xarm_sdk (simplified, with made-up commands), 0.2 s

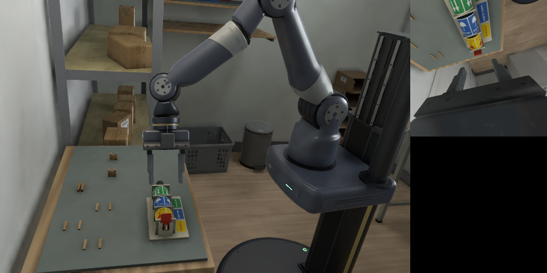R 538 81 168, 4 42 -91, -99 10 1, 61. Base. Camera 698 764 625, -31 -85 -43, -95 30 9
arm.set_servo_cartesian([537.6, 80.9, 168.4, 179.6, 24.8, -95.9])
arm.set_gripper_position(475)
base.move(0.0, 0.0, 0.0)

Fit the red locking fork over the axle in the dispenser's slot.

arm.set_servo_cartesian([537.1, 77.4, 181.2, 179.5, 24.8, -95.9])
arm.set_gripper_position(481)
